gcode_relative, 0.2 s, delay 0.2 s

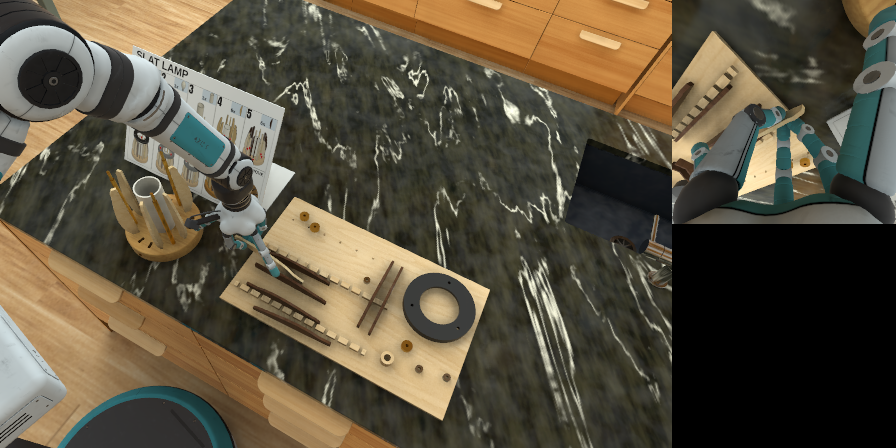R 573 18 66, 0 -3 -100, 98 17 0, 6, tips 0 -11 147, 110 -35 132, 7 8 147, -7 9 147, -109 -36 132. Base. Camera 267 -444 954, 45 32 -83, 66 -75 7

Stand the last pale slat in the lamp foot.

G91 G1 X2.8 Y-13.8 Z21.7 A-5.9 B-1.1 C0.1 S0.0
M100 (little) 1.3 0.3 1.2
